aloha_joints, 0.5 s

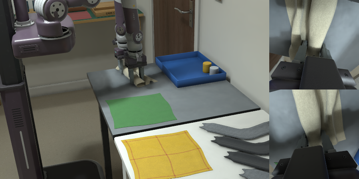R joints -21 82 -20 111 -1 7 -76, 420 -51 16, 1 0 -100, 99 15 1, 41. L joints -17 73 -4 111 -19 0 -46, 400 87 16, 1 0 -100, -99 -15 -1, 41. Torso joints 814. Base. Camera 21 -1671 766, 21 88 -43, 97 -25 -5
[-0.292, 1.266, -0.068, 1.930, -0.325, 0.001, -0.805, 0.44, -0.368, 1.431, -0.357, 1.940, -0.021, 0.120, -1.329, 0.43, 0.814, 0.000, 0.000, 0.000]

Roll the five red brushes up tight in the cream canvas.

[-0.290, 1.279, -0.087, 1.938, -0.324, 0.000, -0.808, 0.39, -0.367, 1.430, -0.357, 1.941, -0.015, 0.121, -1.337, 0.37, 0.814, 0.000, 0.000, 0.000]
